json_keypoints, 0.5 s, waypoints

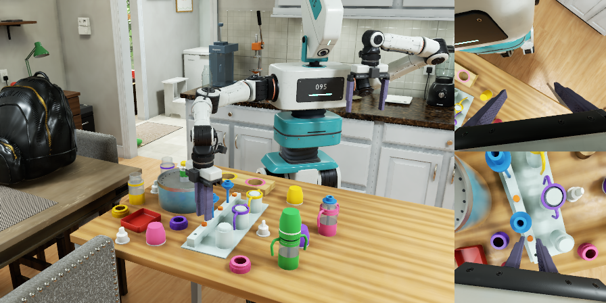R 534 -552 75, 0 0 -100, 90 44 0, 31. L 276 129 316, 0 0 -100, 0 100 0, 128. Base. Camera 1735 -760 715, -92 22 -33, 23 97 0
{"right": {"points": [534.5, -552.0, 194.5, 511.7, -563.1, 74.5, 557.3, -541.0, 74.5]}, "left": {"points": [276.5, 129.0, 436.3, 276.3, 202.8, 316.2, 276.3, 54.8, 316.4]}, "base": [0.0, 0.0, 0.000]}

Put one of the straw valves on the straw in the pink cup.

{"right": {"points": [533.5, -551.2, 167.1, 510.7, -562.6, 47.2, 556.2, -540.2, 47.1]}, "left": {"points": [276.4, 129.0, 436.3, 276.2, 202.8, 316.2, 276.3, 54.8, 316.4]}, "base": [-0.1, 0.0, 0.000]}
